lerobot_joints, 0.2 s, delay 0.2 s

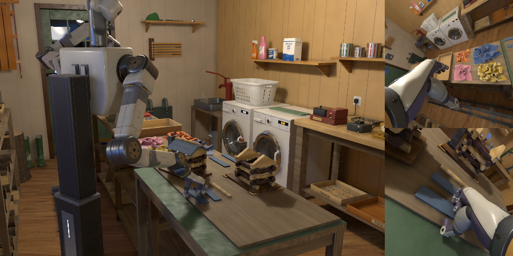R joints -40 14 3 111 -14 -42 46, 269 -337 8, 0 0 -100, 88 -47 0, 28, tips 16 17 107, 16 77 107, 6 44 74, -10 40 66, -21 39 59. L joints 107 76 -69 110 -94 93 -147, 480 380 611, 0 0 -100, -100 0 0, 96, tips 15 12 123, 21 -106 124, 4 -106 125, -13 -107 122, -28 -104 102. Torso joints 928. Base. Camera -947 -1183 685, 79 56 -23, 58 -82 0
{"right_j1.pos": -40.1, "right_j2.pos": 14.1, "right_j3.pos": 3.1, "right_j4.pos": 111.4, "right_j5.pos": -13.8, "right_j6.pos": -41.9, "right_j7.pos": 46.4, "right_grip.pos": 29, "right_thumb_x.pos": 16.2, "right_thumb_y.pos": 17.0, "right_thumb_z.pos": 106.5, "right_index_x.pos": 16.3, "right_index_y.pos": 76.5, "right_index_z.pos": 107.1, "right_middle_x.pos": 6.0, "right_middle_y.pos": 43.6, "right_middle_z.pos": 73.9, "right_ring_x.pos": -9.8, "right_ring_y.pos": 40.2, "right_ring_z.pos": 66.2, "right_little_x.pos": -21.4, "right_little_y.pos": 39.1, "right_little_z.pos": 59.5, "left_j1.pos": 106.9, "left_j2.pos": 76.2, "left_j3.pos": -68.6, "left_j4.pos": 110.0, "left_j5.pos": -93.8, "left_j6.pos": 93.3, "left_j7.pos": -147.2, "left_grip.pos": 100, "left_thumb_x.pos": 15.1, "left_thumb_y.pos": 12.0, "left_thumb_z.pos": 123.1, "left_index_x.pos": 21.1, "left_index_y.pos": -105.6, "left_index_z.pos": 124.2, "left_middle_x.pos": 4.0, "left_middle_y.pos": -106.2, "left_middle_z.pos": 125.3, "left_ring_x.pos": -12.6, "left_ring_y.pos": -106.9, "left_ring_z.pos": 121.5, "left_little_x.pos": -28.2, "left_little_y.pos": -104.4, "left_little_z.pos": 102.2, "t1.pos": 928.2, "forward.pos": 0.0, "left.pos": 0.0, "turn_left.pos": 0.0}

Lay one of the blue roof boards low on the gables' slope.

{"right_j1.pos": -40.1, "right_j2.pos": 14.0, "right_j3.pos": 3.1, "right_j4.pos": 111.2, "right_j5.pos": -13.9, "right_j6.pos": -41.8, "right_j7.pos": 46.4, "right_grip.pos": 19, "right_thumb_x.pos": 17.1, "right_thumb_y.pos": 23.2, "right_thumb_z.pos": 106.6, "right_index_x.pos": 17.3, "right_index_y.pos": 69.2, "right_index_z.pos": 107.8, "right_middle_x.pos": 6.0, "right_middle_y.pos": 43.5, "right_middle_z.pos": 73.2, "right_ring_x.pos": -9.8, "right_ring_y.pos": 40.2, "right_ring_z.pos": 66.3, "right_little_x.pos": -21.2, "right_little_y.pos": 39.3, "right_little_z.pos": 59.6, "left_j1.pos": 106.9, "left_j2.pos": 76.3, "left_j3.pos": -68.6, "left_j4.pos": 110.0, "left_j5.pos": -93.7, "left_j6.pos": 93.3, "left_j7.pos": -147.2, "left_grip.pos": 100, "left_thumb_x.pos": 15.0, "left_thumb_y.pos": 12.0, "left_thumb_z.pos": 123.1, "left_index_x.pos": 21.1, "left_index_y.pos": -105.6, "left_index_z.pos": 124.2, "left_middle_x.pos": 4.0, "left_middle_y.pos": -106.2, "left_middle_z.pos": 125.3, "left_ring_x.pos": -12.6, "left_ring_y.pos": -106.9, "left_ring_z.pos": 121.5, "left_little_x.pos": -28.2, "left_little_y.pos": -104.4, "left_little_z.pos": 102.2, "t1.pos": 928.0, "forward.pos": 0.1, "left.pos": 0.1, "turn_left.pos": 0.0}
